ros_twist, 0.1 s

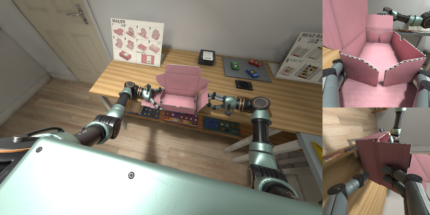R 557 -158 85, 21 90 -39, 9 38 92, 27, tips 0 -24 145, 12 19 145, -12 21 146. L 565 97 24, 3 -98 -20, -100 -3 -1, 126, tips 0 85 139, 12 -65 149, -12 -64 147. Base. Head 13 57. Camera 121 15 619, 52 12 -84, 22 -97 0

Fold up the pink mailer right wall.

right_twist: {linear: {x: -0.004, y: 0.109, z: -0.026}, angular: {x: -0.16, y: 0.03, z: 0.20}}
right_gripper: {position: 0.009}
right_thumb: {thumb_x: 0.000, thumb_y: 0.082, thumb_z: -0.028}
right_index: {index_x: 0.000, index_y: -0.072, index_z: -0.022}
right_middle: {middle_x: 0.000, middle_y: -0.073, middle_z: -0.020}
left_twist: {linear: {x: 0.000, y: 0.000, z: 0.000}, angular: {x: 0.00, y: 0.00, z: 0.00}}
left_gripper: {position: 0.118}
left_thumb: {thumb_x: 0.000, thumb_y: 0.000, thumb_z: 0.000}
left_index: {index_x: 0.000, index_y: 0.000, index_z: 0.000}
left_middle: {middle_x: 0.000, middle_y: 0.000, middle_z: 0.000}
cmd_vel: {linear: {x: 0.000, y: 0.000}, angular: {z: 0.00}}
head: {pan: 0.00, tilt: 0.00}
